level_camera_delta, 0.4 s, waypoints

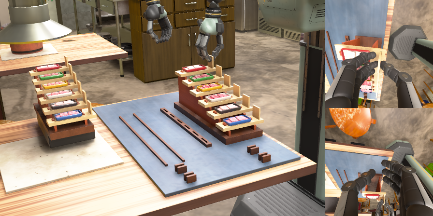R -27 383 1864, 15 97 -21, 80 0 59, 15, tips 0 -17 145, 23 15 146, 0 15 146, -23 15 147. L 162 409 1619, -8 100 -4, 91 9 40, 0, tips 0 10 146, 23 -16 147, 0 -7 146, -23 -16 147. Base. Camera 616, -2 35 94, 100 5 0

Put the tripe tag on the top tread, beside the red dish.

R500500500500500500501t500500500i500500500m500500500r500500500 L500505500t500492497i500500500m500513494r500500500 B500500500
